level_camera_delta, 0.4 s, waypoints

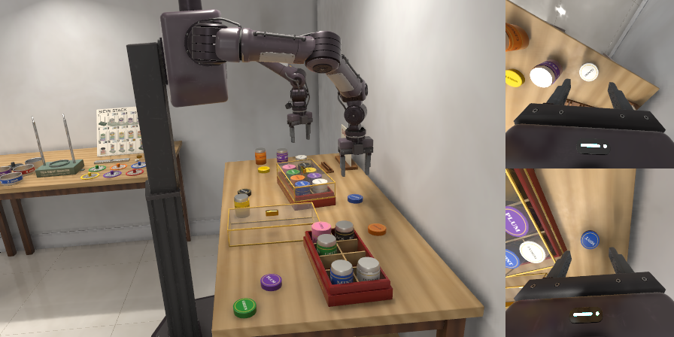R 323 504 1324, 0 100 0, 100 0 0, 72. L 188 509 1825, 0 100 0, 90 0 43, 72. Base. Camera 613, -2 33 94, 100 7 0

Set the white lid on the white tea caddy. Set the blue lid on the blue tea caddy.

R501500498500500500500 L500499498500500500500 B500498499
